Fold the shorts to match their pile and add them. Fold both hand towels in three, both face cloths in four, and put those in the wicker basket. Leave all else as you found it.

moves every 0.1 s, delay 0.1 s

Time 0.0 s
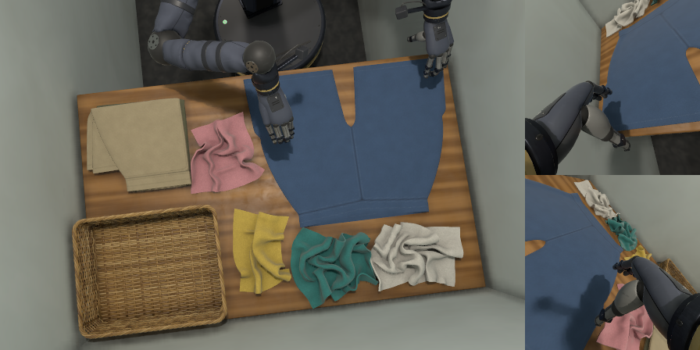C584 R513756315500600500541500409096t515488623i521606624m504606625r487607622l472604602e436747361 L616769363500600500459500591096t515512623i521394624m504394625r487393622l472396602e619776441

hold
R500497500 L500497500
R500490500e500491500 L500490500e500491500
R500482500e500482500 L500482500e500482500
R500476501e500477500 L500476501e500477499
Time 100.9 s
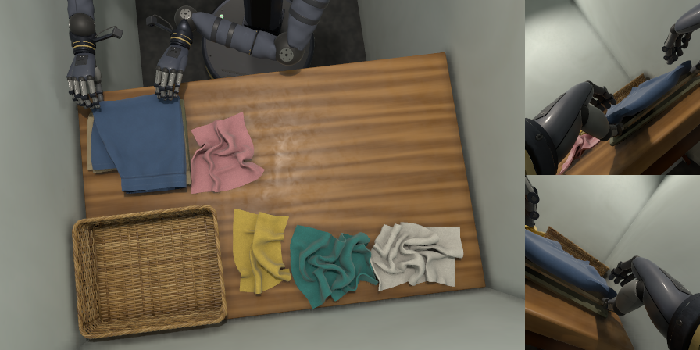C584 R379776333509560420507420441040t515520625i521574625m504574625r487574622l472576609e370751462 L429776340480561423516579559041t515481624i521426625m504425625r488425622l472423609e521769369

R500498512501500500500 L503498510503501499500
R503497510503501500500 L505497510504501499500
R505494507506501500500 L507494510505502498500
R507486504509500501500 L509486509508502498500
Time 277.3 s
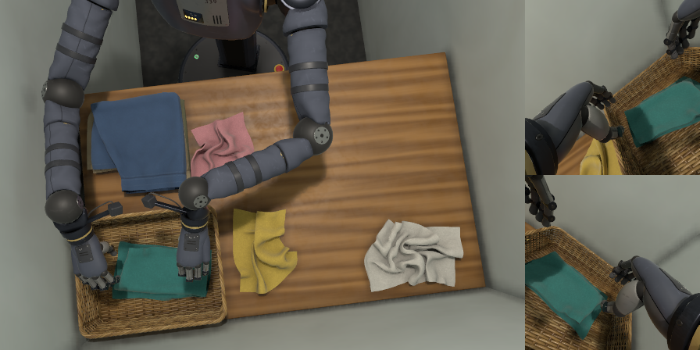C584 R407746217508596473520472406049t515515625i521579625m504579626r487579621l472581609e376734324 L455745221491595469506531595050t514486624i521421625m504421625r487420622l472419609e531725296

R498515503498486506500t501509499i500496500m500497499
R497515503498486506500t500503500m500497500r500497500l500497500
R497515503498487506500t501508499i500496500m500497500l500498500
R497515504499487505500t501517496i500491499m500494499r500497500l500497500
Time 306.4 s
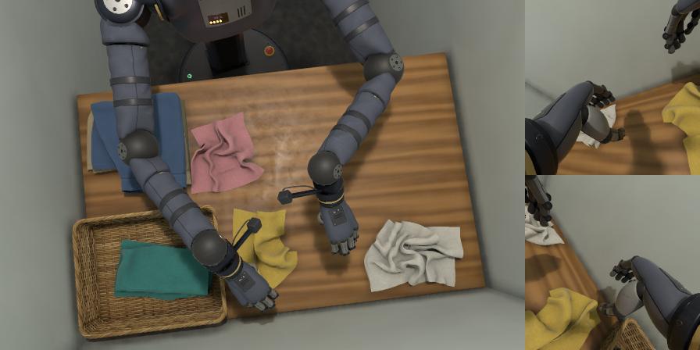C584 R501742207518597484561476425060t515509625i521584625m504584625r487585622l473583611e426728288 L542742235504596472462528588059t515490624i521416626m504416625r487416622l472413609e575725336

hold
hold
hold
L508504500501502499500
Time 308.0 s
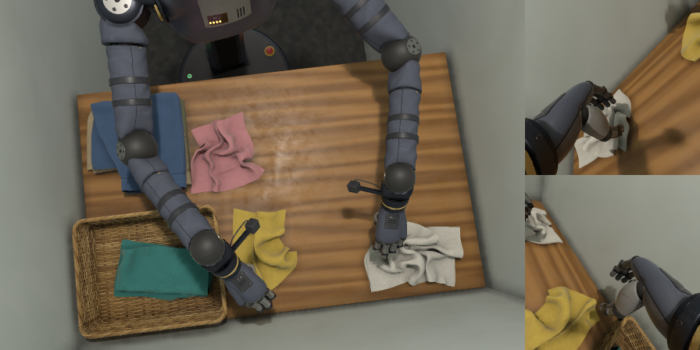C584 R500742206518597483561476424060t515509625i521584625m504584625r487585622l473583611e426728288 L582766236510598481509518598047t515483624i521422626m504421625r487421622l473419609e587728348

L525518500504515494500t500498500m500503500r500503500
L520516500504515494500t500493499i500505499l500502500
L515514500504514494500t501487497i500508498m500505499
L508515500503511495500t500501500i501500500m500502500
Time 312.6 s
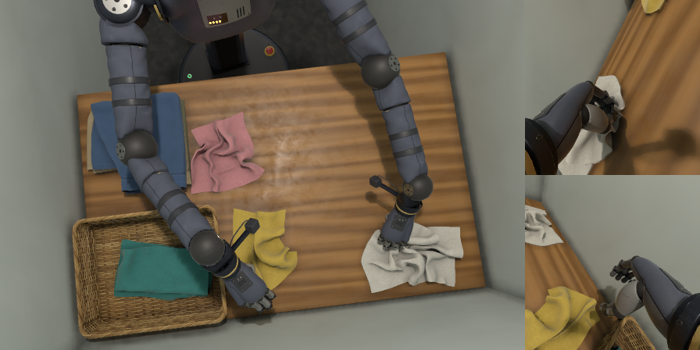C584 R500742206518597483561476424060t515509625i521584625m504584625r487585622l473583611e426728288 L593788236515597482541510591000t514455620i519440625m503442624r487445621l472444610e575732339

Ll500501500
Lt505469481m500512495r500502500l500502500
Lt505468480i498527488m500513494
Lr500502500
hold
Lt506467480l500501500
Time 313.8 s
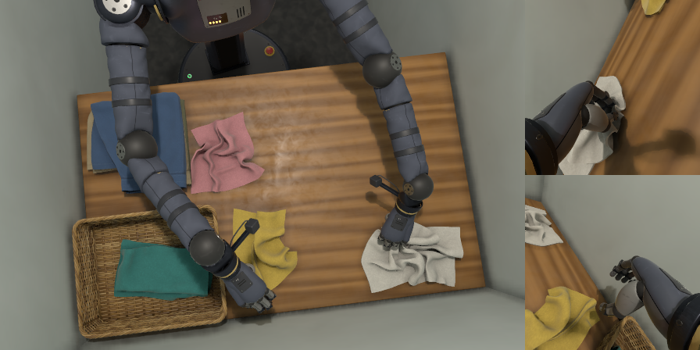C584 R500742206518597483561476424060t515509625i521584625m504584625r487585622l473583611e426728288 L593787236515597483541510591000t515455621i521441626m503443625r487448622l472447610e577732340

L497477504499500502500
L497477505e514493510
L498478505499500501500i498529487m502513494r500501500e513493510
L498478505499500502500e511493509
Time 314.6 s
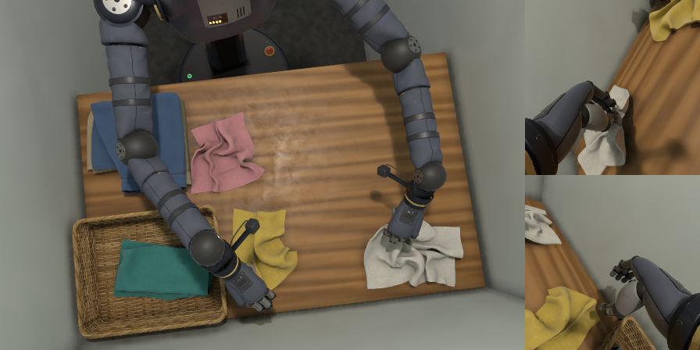C584 R500742206518597483561476424060t515509625i521584625m504584625r487585622l473583611e426728288 L591768240509597479540516590000t516455622i522441627m504443625r487450622l472448610e588728349

L496469512496501504500
L495469512497500504500i498530486
L495469512497500504500
L495469513497501503500
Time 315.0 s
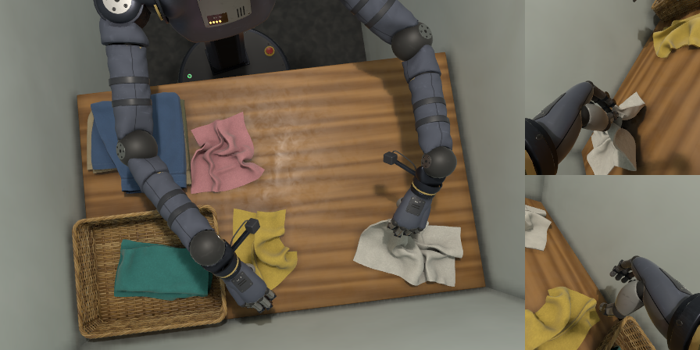C584 R500742206518597483561476424060t515509625i521584625m504584625r487585622l473583611e426728288 L589755245504596474540523589000t516455622i521441627m503443626r487450622l472449610e594726356

L496470513498501503500r500501499
L496470513498500503500
L495469512497500504500
L495469512497501504500
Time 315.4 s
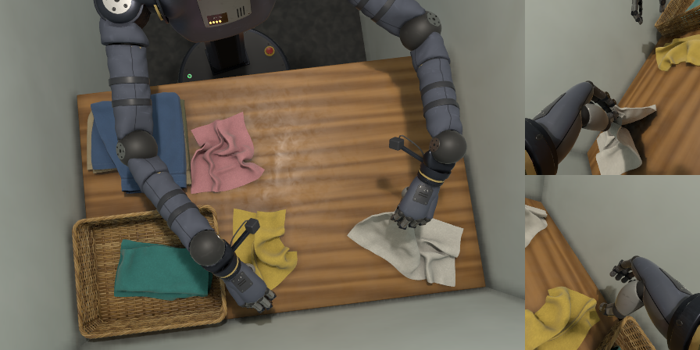C584 R500742206518597483561476424060t515509625i521584625m504584625r487585622l473583611e426728288 L587742250499595470539528588000t516455622i522441627m503443626r487451621l472449610e598723361

L495469512497501503500
L496469512497501503500e507489509
L496468511497501503500
L497468510497500503500
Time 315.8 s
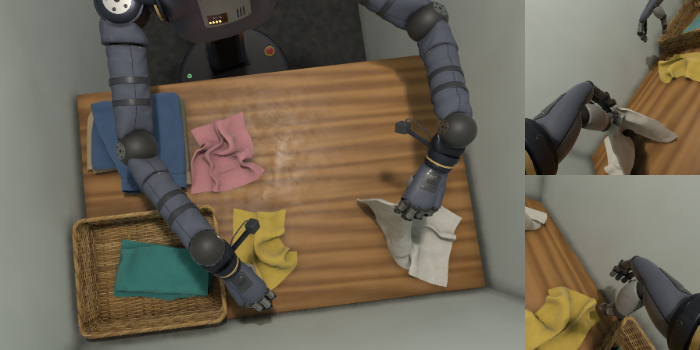C584 R500742206518597483561476424060t515509625i521584625m504584625r487585622l473583611e426728288 L585728255494594465538534586000t516455622i522441627m503443626r487451621l472449610e601720365

L497468510497500504500
L497468510497501504500
L497468509496501503500
L497468509496501503500
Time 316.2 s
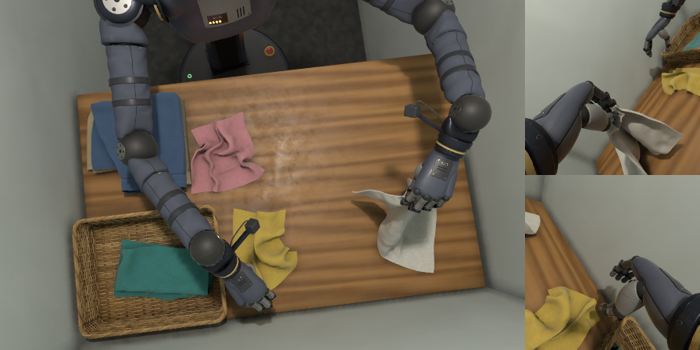C584 R500742206518597483561476424060t515509625i521584625m504584625r487585622l473583611e426728288 L584714259490592461537540584000t516454622i522441627m503443626r487451621l472449610e603716367

L497468509497501503500
L497468508497501503500
L498468508496501503500
L498468508496501503500e501490501
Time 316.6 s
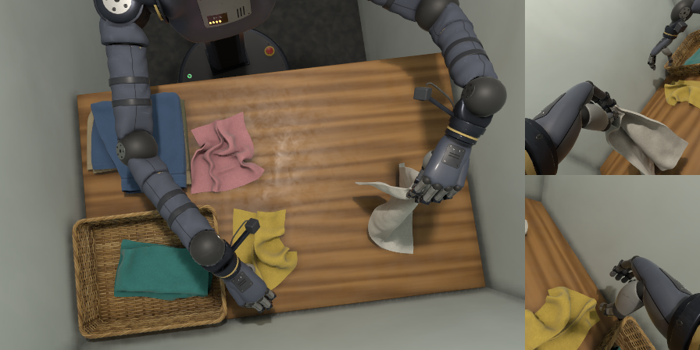C584 R500742206518597483561476424060t515509625i521584625m504584625r487585622l473583611e426728288 L582700263485589457536546581000t516454622i522440627m503443626r487451621l472449610e603712368

L498467508496500503500e501488501
L498467507496500503500e500489499
L498467507496501504500e499490499
L498469506496501504500e499489498
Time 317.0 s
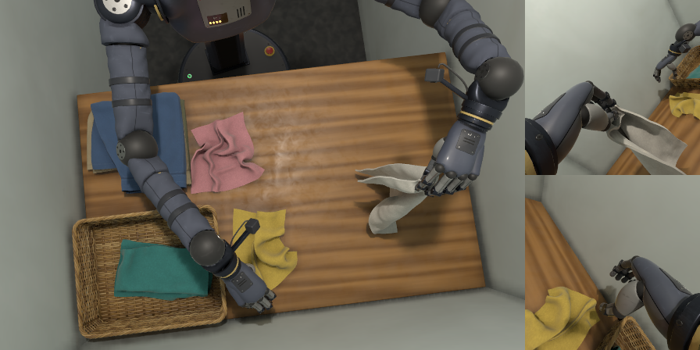C584 R500742206518597483561476424060t515509625i521584625m504584625r487585622l473583611e426728288 L581686266481585451535552578000t516454622i522440627m503443626r487451621l472449610e604708368

L499474504497501503500
L499481503497500501500
L499490502l500501500
L500497501
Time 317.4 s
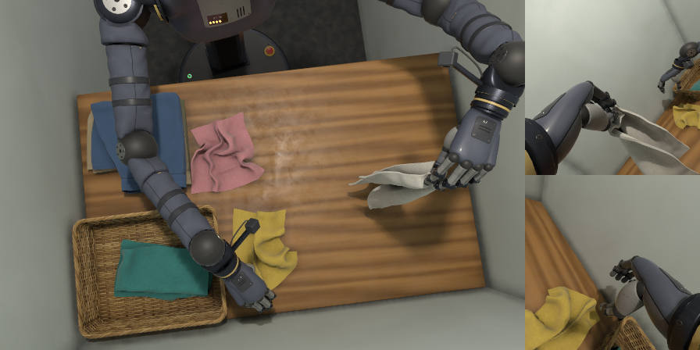C584 R500742206518597483561476424060t515509625i521584625m504584625r487585622l473583611e426728288 L581675267477582448533557575000t516454622i522440627m503443626r487451621l472449610e603704367

hold
hold
hold
hold
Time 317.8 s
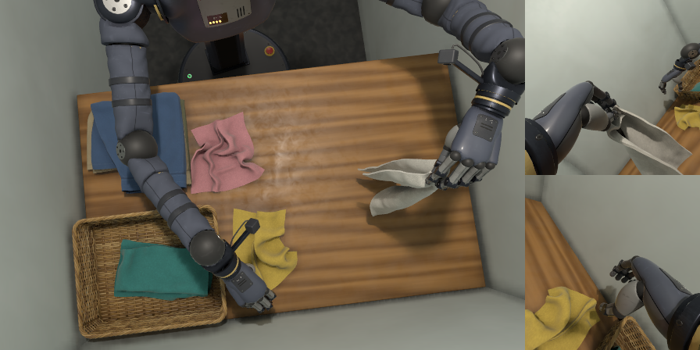C584 R500742206518597483561476424060t515509625i521584625m504584625r487585622l473583611e426728288 L581674268477582447533557575000t516454622i522440627m503443626r487451621l472450610e603704367

L499500500
hold
L499500500
hold
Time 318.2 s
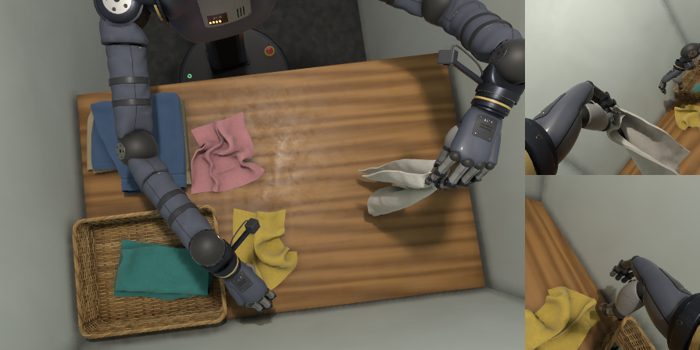C584 R500742206518597483561476424060t515509625i521584625m504584625r487585622l473583611e426728288 L581675267477582447533557575000t516454622i522440627m503443626r487451621l472450610e603704367

hold
hold
hold
hold
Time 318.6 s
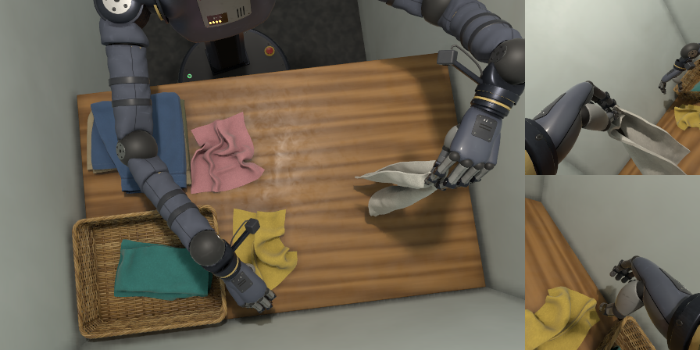C584 R500742206518597483561476424060t515509625i521584625m504584625r487585622l473583611e426728288 L580675267477582447533557575000t516454622i522440627m503443626r487451621l472450610e603704367

hold
hold
hold
hold
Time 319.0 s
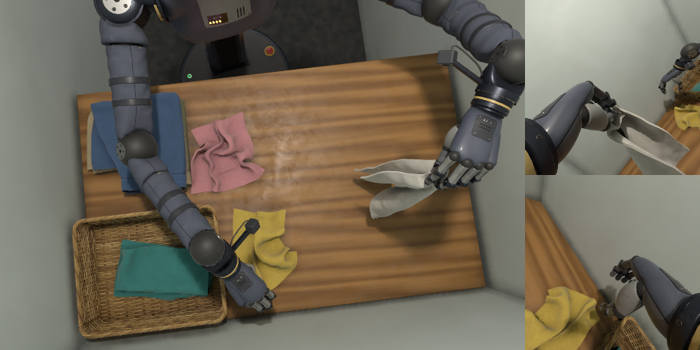C584 R500742206518597483561476424060t515509625i521584625m504584625r487585622l473583611e426728288 L580675267477582447533557575000t516454622i522440627m503443626r487451621l472450610e603704367

hold
hold
hold
hold
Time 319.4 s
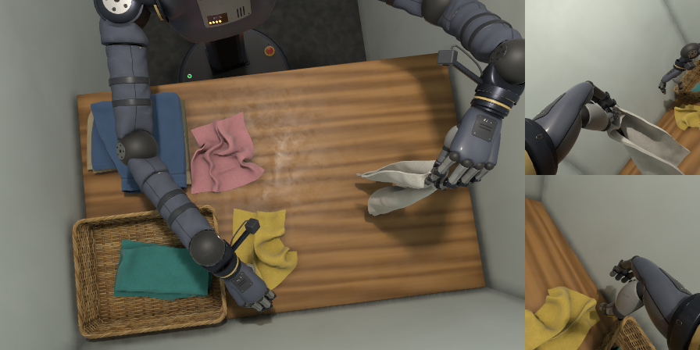C584 R500742206518597483561476424060t515509625i521584625m504584625r487585622l473583611e426728288 L580675267477582447533557575000t516454622i522440627m503443626r487451621l472450610e603704367

hold
hold
hold
hold
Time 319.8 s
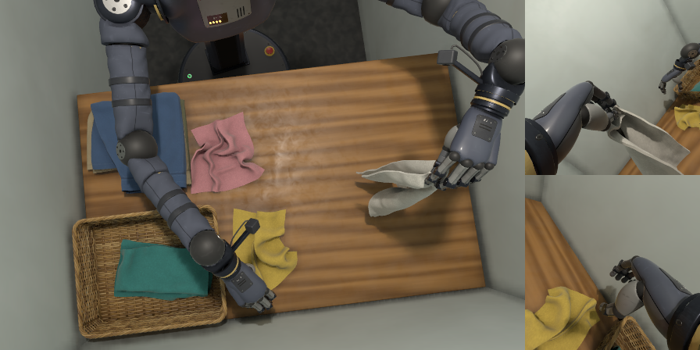C584 R500742206518597483561476424060t515509625i521584625m504584625r487585622l473583611e426728288 L580675267477582447533557575000t516454622i522440627m503443626r487451621l472450610e603704367

hold
hold
hold
hold
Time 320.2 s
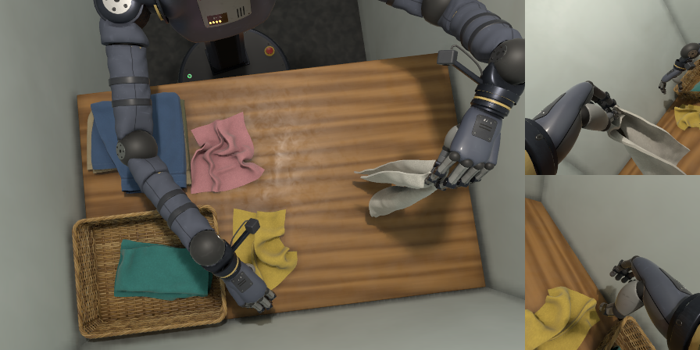C584 R500742206518597483561476424060t515509625i521584625m504584625r487585622l473583611e426728288 L580675267477582447533557575000t516454622i522440627m503443626r487451621l472450610e603704367

hold
hold
hold
hold
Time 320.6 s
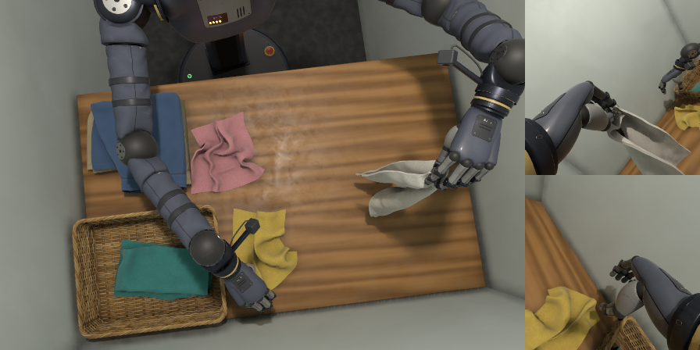C584 R500742206518597483561476424060t515509625i521584625m504584625r487585622l473583611e426728288 L580675267477582447533557575000t516454622i522440627m503443626r487451621l472450610e603704367

hold
hold
hold
hold
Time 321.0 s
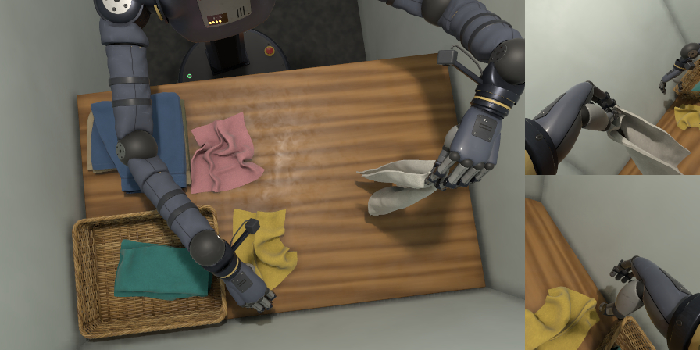C584 R500742206518597483561476424060t515509625i521584625m504584625r487585622l473583611e426728288 L580675267477582447533557575000t516454622i522440627m503443626r487451621l472450610e603704367

hold
hold
hold
hold
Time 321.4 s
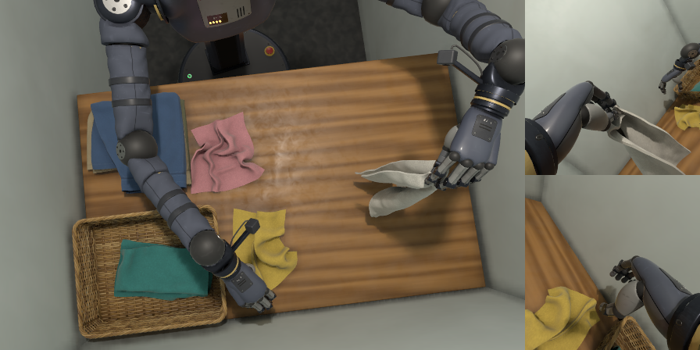C584 R500742206518597483561476424060t515509625i521584625m504584625r487585622l473583611e426728288 L580675267477582447533557575000t516454622i522440627m503443626r487451621l472450610e603704367

hold
R505496507501501498500t500501500i500499500
R510493515502503496500t500502500r500499500
R516489524503504495500t500501500m500499500l500498499
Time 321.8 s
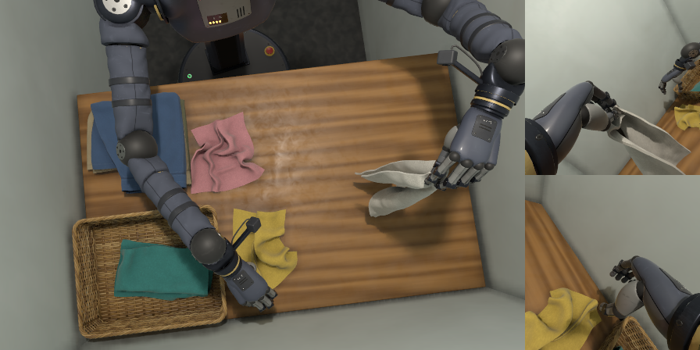C584 R501741208520597484559475423060t515510624i521584625m504584625r487585622l473583611e425728288 L580675267477582447533557575000t516454622i522440627m503443626r487451621l472450610e603704367

R521487530505505493500m501500500r500498500l499503498
R524485533505505492500t500507500i500497500m500498500l499502498
R524486533505506492500t500502500m500498500r500498500l499507498
R524486533506506491500t500511499i500494500m500497500l499501498
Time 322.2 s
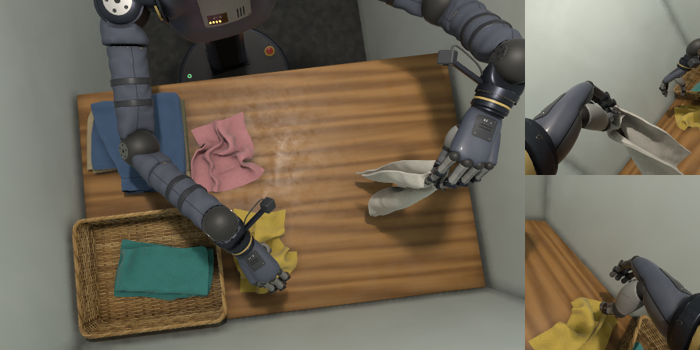C584 R511736221529595488551474418055t515513625i521582625m504583625r487583622l473583611e426731289 L580675267477582447533557575000t515454622i522440627m503443626r487451621l472450610e603704367

R524486534506506491500t500499500i500498500r500498500l499501499
R523486534506506491500l500497500
R524487533506506491500t500497500m500498500r500498500l500497500
R524487533506506491500r500498500
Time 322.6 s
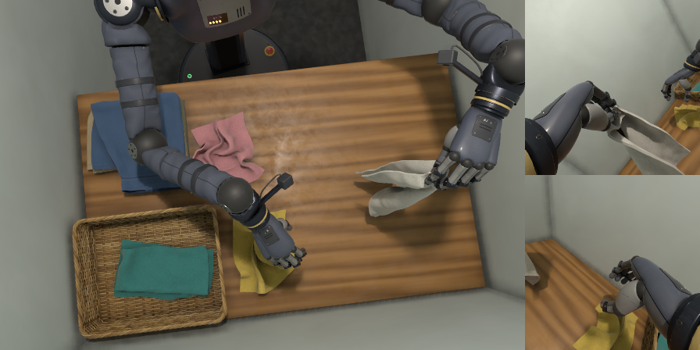C584 R521729236541591493539476411050t515515624i521579625m504581625r487581622l472584609e430735291 L580675267477582447533557575000t515454622i522440627m503443626r487451621l472450610e603704367

R524487533506507491500m500499500r500497500l500497500
R524487533506507490500t500507500i500496500m500498500l500499500e512499502
R524487533506507489500t500502500i500497500m500497500r500497500l500498500e510495500
R524488532507508489500t500511498i500494499m500496499e515499503
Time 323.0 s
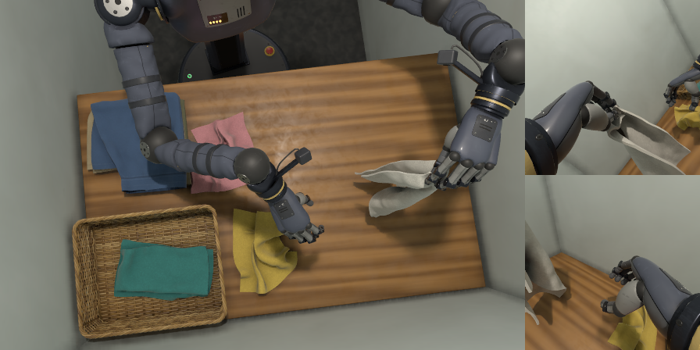C584 R532724250553585496526479406046t515517624i521578625m504579625r487578622l473580609e436737292 L581675267477582447533557575000t515454622i522440627m503443626r487451621l472450610e603704367

R524490531508508488500t499500500i500498500m500497500r500498500l500497500
R523491529508508488500t500506500i500496500l500498500e520505507
R521492526507508488500t500497501i500500501m500498500r500498500l500498500e514500504
R519492523507508488500t501505500i500497500r500498500e515500505
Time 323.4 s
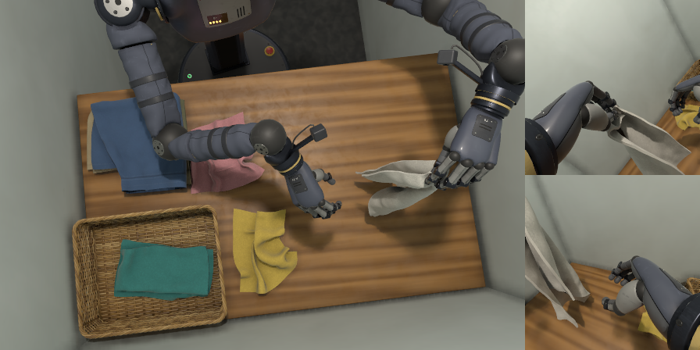C584 R543719263567574497511486402037t515522624i521573625m504575625r487576622l473578609e444738294 L581675267477582447533557575000t515454622i522440627m503443626r487451621l472450610e603704367

R517494519508508488500t500498500i501500500m499500500r500497500l500498500e515504507
R515498516508508488500t500499500i500499500m500498500l500498500e512504506
R513499512507508489500e507500503
R515499510504506492500e506493500
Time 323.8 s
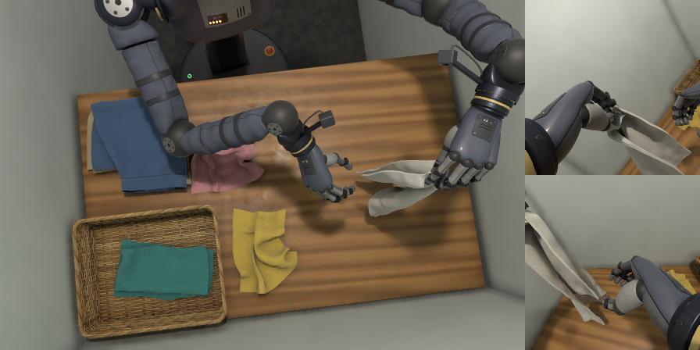C584 R551717271579562496497497400037t515522624i521573626m504574625r487573622l473576609e450738297 L581675267477582447533557575000t515454622i522440627m503443626r487451621l472450610e603704367

R517500508502503496500e506487497
R519503507e507485497
R519505506e507484497
R518508503e505485497
